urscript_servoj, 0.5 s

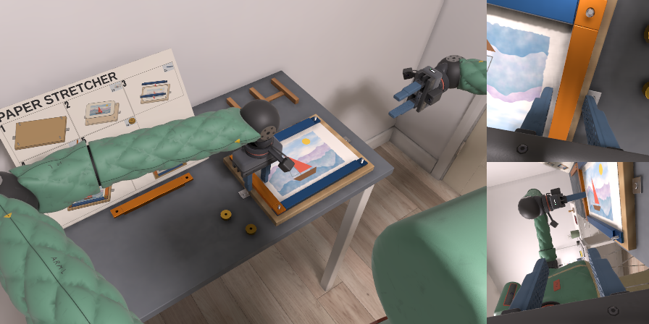R joints 103 87 -120 103 -5 78 -16, 591 -476 939, -11 99 -9, 1 -9 -100, 50. L joints 87 24 -94 115 -96 86 98, 607 -78 834, 0 0 -100, -10 99 0, 38. Torso joints 566. Base. Camera 70 242 1640, 57 -30 -76, -46 -89 1
servoj([1.7929, 1.5098, -2.0902, 1.7981, -0.0941, 1.3657, -0.2860]) # right
rq_move(139) # right
servoj([1.5102, 0.4133, -1.6411, 2.0139, -1.6676, 1.5012, 1.7090]) # left
rq_move(167) # left
set_torso([0.566])
set_base([0.000, 0.000, 0.0000])

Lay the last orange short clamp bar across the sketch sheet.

servoj([1.7935, 1.5099, -2.0899, 1.7994, -0.0948, 1.3645, -0.2847]) # right
servoj([1.5483, 0.5114, -1.6130, 2.0332, -1.6160, 1.5265, 1.2600]) # left
rq_move(181) # left
set_base([0.000, 0.000, -0.0001])
